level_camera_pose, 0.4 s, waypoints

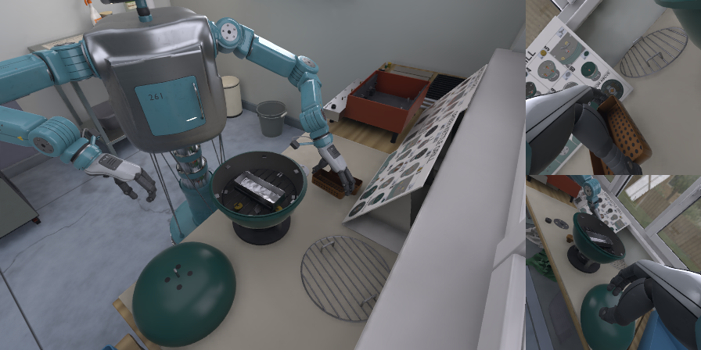R -339 489 461, 10 99 -2, 98 -10 -20, 33, tips 15 23 124, 23 71 125, 7 71 125. L 195 635 625, 0 100 0, -70 0 72, 96, tips 15 22 117, 21 -113 120, 4 -111 124. Base. Camera 1492, -4 68 73, 100 5 0
R415622365510599498598490480033t500500500i500500500m500500500 L549659406500600500430500572096t500500500i500500500m500500500 B500500500

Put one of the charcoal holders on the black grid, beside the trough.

L541634405500600500429500570096t498498500i500507503m500509502
